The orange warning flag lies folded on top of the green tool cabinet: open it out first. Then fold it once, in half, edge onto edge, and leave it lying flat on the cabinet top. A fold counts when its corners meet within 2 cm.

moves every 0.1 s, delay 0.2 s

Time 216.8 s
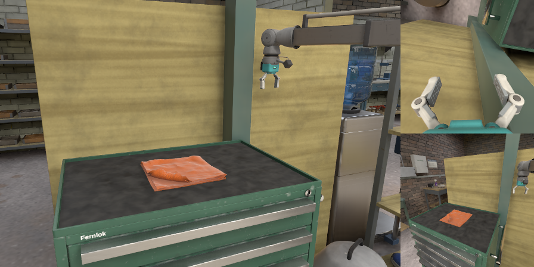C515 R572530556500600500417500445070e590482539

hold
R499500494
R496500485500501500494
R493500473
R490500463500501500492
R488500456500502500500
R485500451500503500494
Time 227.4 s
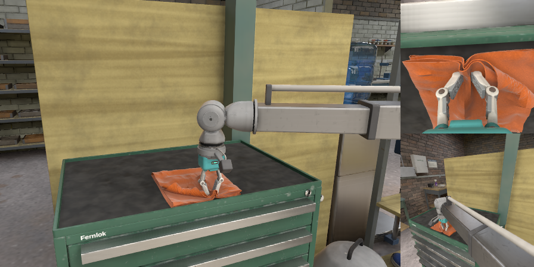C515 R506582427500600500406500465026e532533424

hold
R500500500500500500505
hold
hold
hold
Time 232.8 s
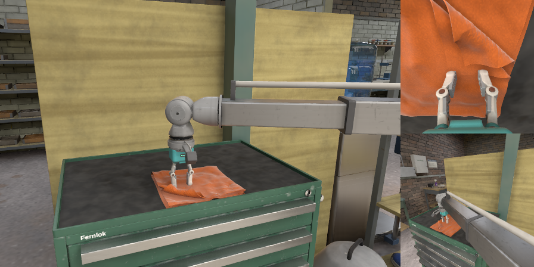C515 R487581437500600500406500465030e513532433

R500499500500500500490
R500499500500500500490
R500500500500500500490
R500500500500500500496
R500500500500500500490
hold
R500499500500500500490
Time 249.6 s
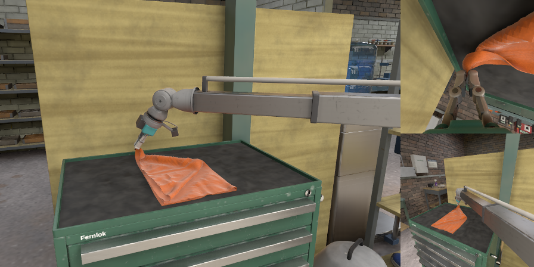C515 R447573497447583519524536410003e497533480

hold
hold
hold
hold
R501501500
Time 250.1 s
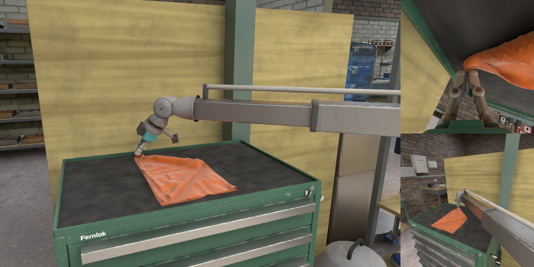C515 R447578497446582519524537410003e498538480

R500503500
R500503500
hold
hold
hold
R496500505
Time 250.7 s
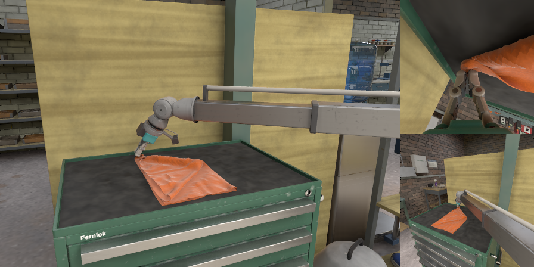C515 R447579497446582519524536410003e498539480

R492500509
R491501510
R492500508
R496499505
R499499501
R502500493
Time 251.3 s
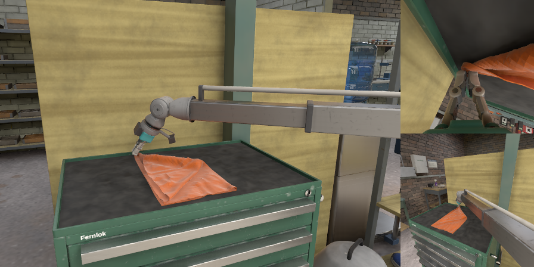C515 R444579501446582519524537410003e494539483

R504500486
R507500482
R508500481
R507500483
R505500487
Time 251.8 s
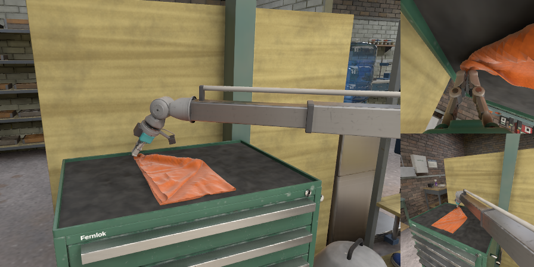C515 R445579495446582519524536410003e496539477

R503500493
hold
hold
R497500507500500500524
R495500513
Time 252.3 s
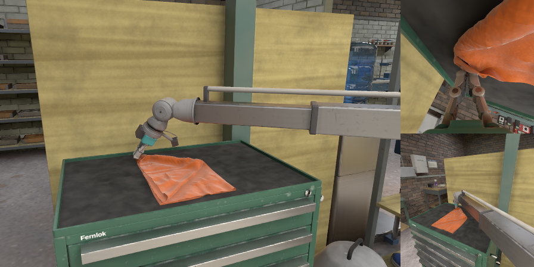C515 R447579490446582519524537410003e498539474

R496500510
hold
hold
hold
hold
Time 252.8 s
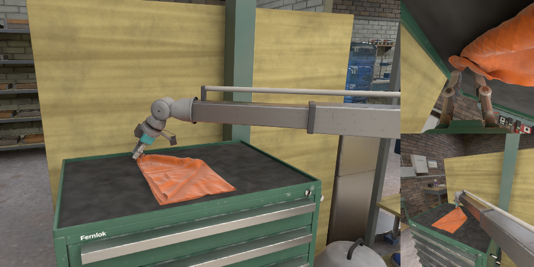C515 R446579494446582519524537410021e496539477

hold
R500497500
R500492500e500492500
R500486500e500487500
R500485500e500486500
R500490500e500491500
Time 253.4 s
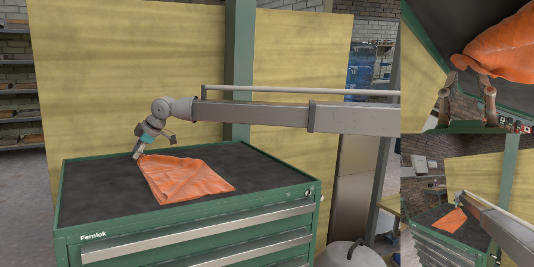C515 R446577494446582519524537410027e496536477

hold
hold
hold
R500497500e500497500
R500489500e500490500
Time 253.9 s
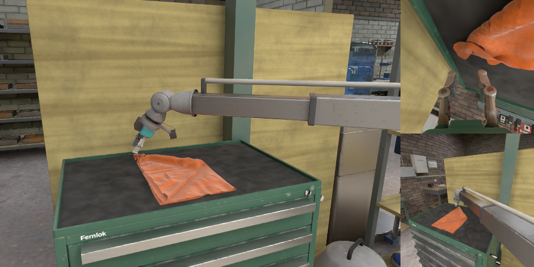C515 R446573494446582519524537410027e496533477

R501482500e500482500
R501479500e500480500
R500483500e500484500
hold
hold
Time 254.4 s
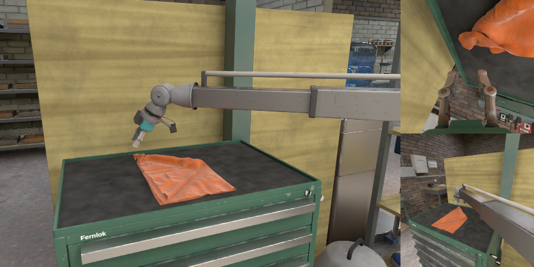C515 R446566494446582519524537410027e496525477

hold
hold
hold
R504502494496505499500
R507505486491511497503
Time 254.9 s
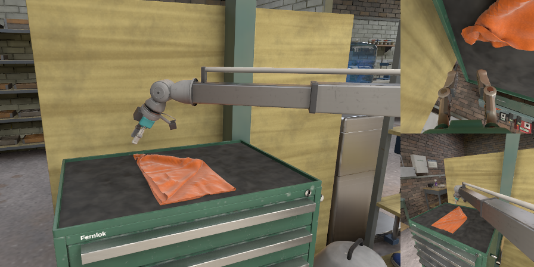C515 R446565494446582519524537410027e496525477

R511507478487518495500
R514509472484524493506
R516510466482529492500
R518509464482532492500
R519508462484534493500
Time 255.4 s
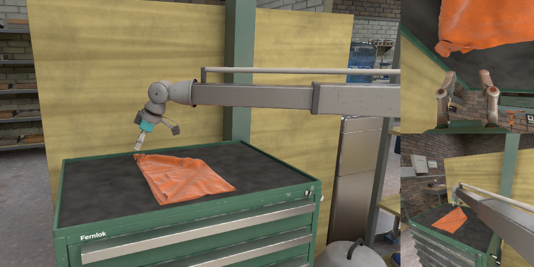C515 R452569481461591514490511401033e495525468

R519506461485535493500
R519505461486536493500
R519504461488536494500
R519503460490537494500
R519503459491537494500
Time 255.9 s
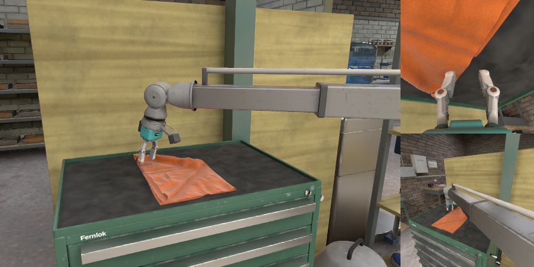C515 R462573459480598507430491429033e497525451

R519502459492537495500
R520501459493538495500
R520500459495538495500
R519500460496537495500
R516500464497533496500
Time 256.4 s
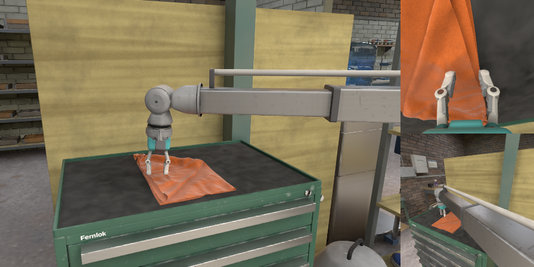C515 R473574436494600503400494494033e501525432

R514499470498528497500
R510499479499520498500
R506500487499512499500
R502500494
R500500498500501500500
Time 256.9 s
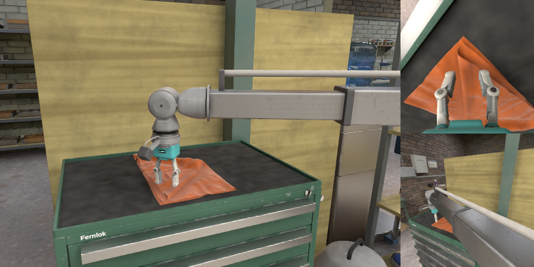C515 R479574422500600500408500539033e505525420

hold
hold
R502500498
R504500495
hold
hold
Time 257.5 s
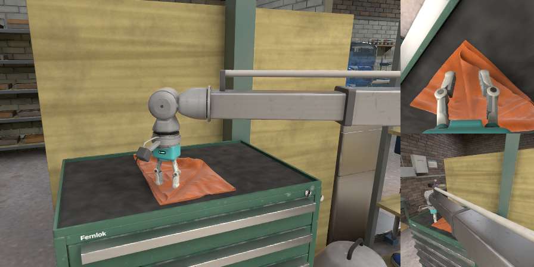C515 R480574421500600500408500540033e506525418

hold
R500502500
R500509500e500509500
R500516500e500516500
R500518500e500518500
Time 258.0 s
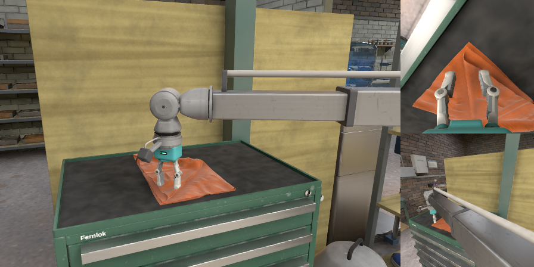C515 R480574420500600500408500540033e506526418

R500513500e500513500
hold
hold
R501499500500500500467
hold
